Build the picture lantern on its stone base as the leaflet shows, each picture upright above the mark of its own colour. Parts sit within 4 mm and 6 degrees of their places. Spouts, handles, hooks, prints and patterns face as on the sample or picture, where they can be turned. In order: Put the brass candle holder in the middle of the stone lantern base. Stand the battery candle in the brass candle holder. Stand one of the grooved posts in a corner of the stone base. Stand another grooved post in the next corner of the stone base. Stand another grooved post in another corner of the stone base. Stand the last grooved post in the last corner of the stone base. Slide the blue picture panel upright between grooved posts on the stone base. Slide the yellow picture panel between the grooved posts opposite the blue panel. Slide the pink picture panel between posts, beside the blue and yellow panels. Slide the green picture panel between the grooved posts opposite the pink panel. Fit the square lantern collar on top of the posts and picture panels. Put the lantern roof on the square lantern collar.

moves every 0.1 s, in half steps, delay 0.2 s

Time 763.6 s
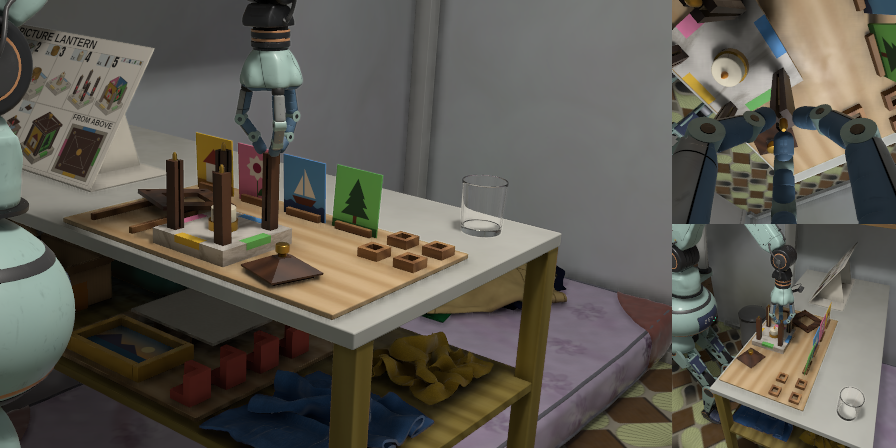C518 R480586615504600499598496481013t500485647i513508647m489507647e433468566

R500524498t500504498i495497497m506496497
R498526499t500507497i493496495m509494495
R498528499
R498532500
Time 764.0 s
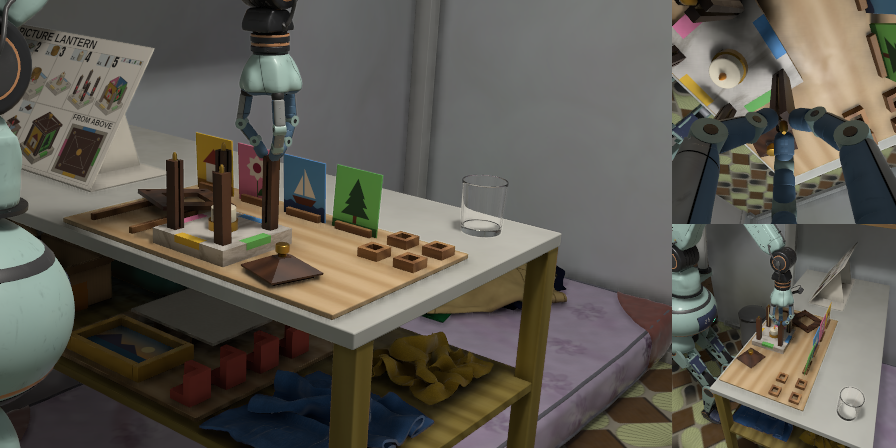C518 R480588615504600499598496481011t500486646i511507646m488508647e434469567

R500534500i493495497
hold
R500520498
R500512498
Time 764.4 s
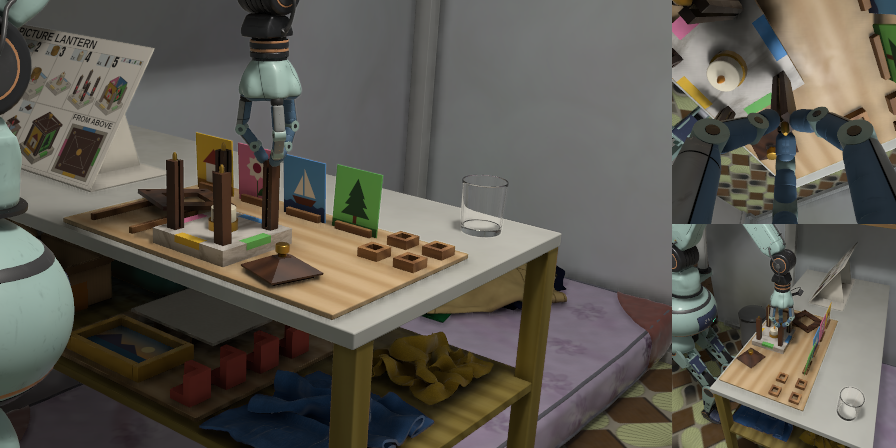C518 R480590615504600499598496481011t500487646i511508646m488509647e434469567

R500504500
R500496500
R500492500t500504499i495497498m507495497
R500492500t500501500i499500500m502499499
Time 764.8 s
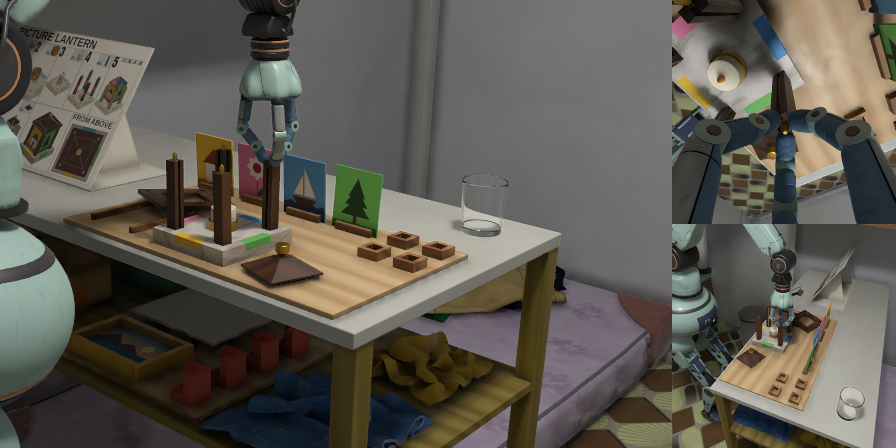C518 R480589615504600499598496481009t500488646i510506646m488508647e434469567

Rt500498500i502502500m499502500
Rt500495500i505503500m495504500
Rt500494500i505503500m494504501
Rm496502500
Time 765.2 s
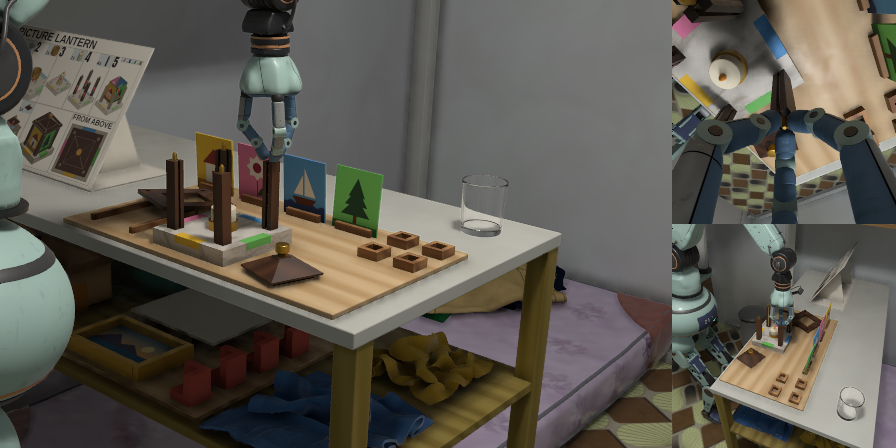C518 R480588615504600499598496481011t500487646i511507646m489508647e434469567

Rt500497500i502501501m498500500
hold
Rm499499500
Ri501500500
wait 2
Rt500504501i496497500m505497500
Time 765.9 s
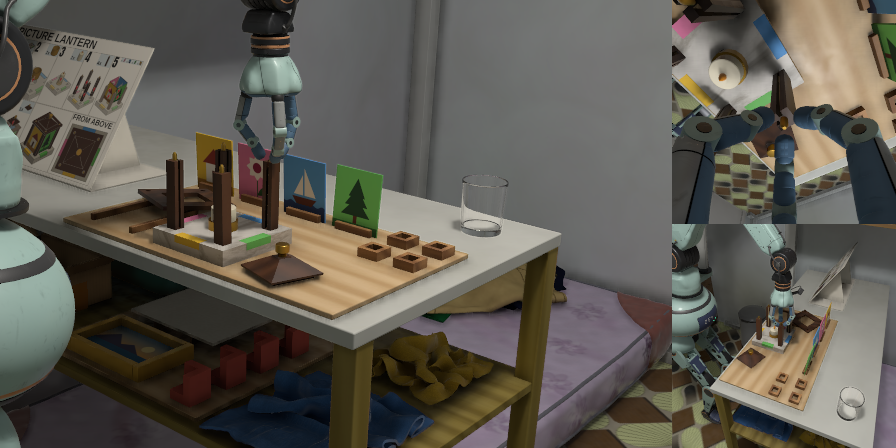C518 R480588615504600499598496481020t500482646i516509647m484509647e434469567

hold
Rt500505500
Rt500506500i495497500m505497500
Rt500506500i495498500m505497500
Rt500505500i495498500m505497500
